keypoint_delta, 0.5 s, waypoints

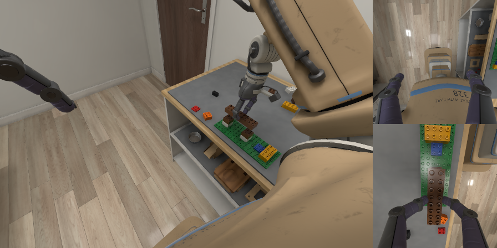R 205 401 407, 0 100 0, -78 -1 -62, 24, tips 0 -20 145, 0 20 146. L -198 112 89, 0 100 -1, 79 0 62, 126, tips 0 75 146, 0 -74 147. Base. Head -38 48. Camera 510, 0 74 67, 100 0 0

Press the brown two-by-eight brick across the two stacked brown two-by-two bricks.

R501524497492499494513500511t500533482i500454471 L501499498500501501500501501 B500500500 E504499
